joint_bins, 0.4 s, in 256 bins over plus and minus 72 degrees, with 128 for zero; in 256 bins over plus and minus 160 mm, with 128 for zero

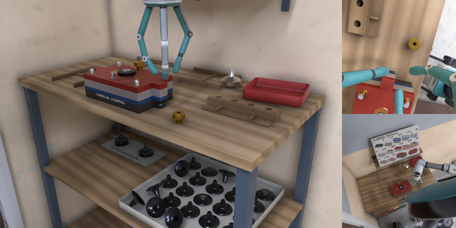R joints 122 44 -113 107 -75 80 68, 495 -140 105, 0 0 -100, -98 18 0, 40, tips 0 -26 199, 23 13 200, -23 13 200. Torso joints 250. Base. Camera 12 -693 311, 62 68 -39, 74 -68 -2

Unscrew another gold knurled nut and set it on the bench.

131 103 124 112 140 122 213 57 128 128 128 128 128 128 128 128 128 128 128 128 128
